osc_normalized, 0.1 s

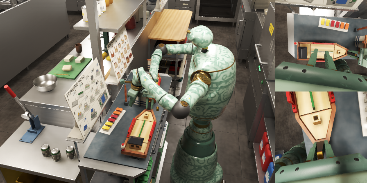R 375 149 964, 0 40 -92, 100 1 1, 23. L 424 398 1177, 25 -5 -97, -18 -98 0, 24. Base. Camera 68 1542 2081, 22 -79 -57, -97 -26 -2

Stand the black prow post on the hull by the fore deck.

[0.000, 0.000, 0.000, 0.000, 0.000, 0.000, 0.21, 0.000, 0.000, 0.000, 0.000, 0.000, 0.000, 0.56, 0.000, 0.000, 0.000]
